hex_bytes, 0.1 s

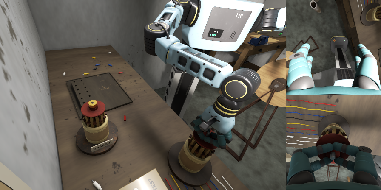R 256 387 271, 1 100 -1, -60 1 80, 0, tips 19 -8 106, 19 5 110, -19 9 108, -19 -9 111. L 589 131 442, 0 100 0, -100 0 -7, 112, tips 19 66 131, 19 -66 131, -19 -66 131, -19 66 131. Base. Camera 1390, 7 63 77, 99 -11 0

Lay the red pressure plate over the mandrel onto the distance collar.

7FF80A80D800800800FFF800800800800800800800800800800800800800800800800800800000800800800800800800800800800800800800800800800
